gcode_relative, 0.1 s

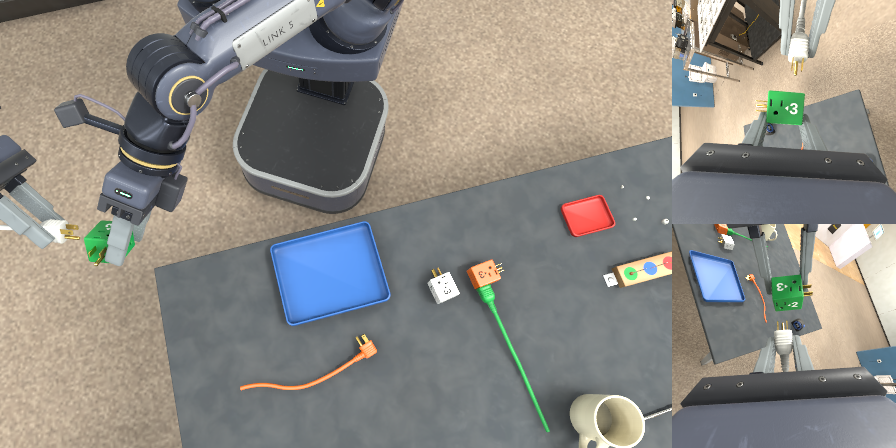R 702 -56 344, 35 76 -55, 71 16 68, 23. L 686 47 350, 70 -21 -68, -71 -17 -68, 44. Camera 750 347 936, -27 -10 -96, -31 95 -1

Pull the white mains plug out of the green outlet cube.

T1 G91 G1 X0.0 Y0.0 Z0.0 A0.0 B0.0 C0.0 S0.2
T2 G91 G1 X0.0 Y0.0 Z0.0 A0.0 B0.0 C0.0 S34.8
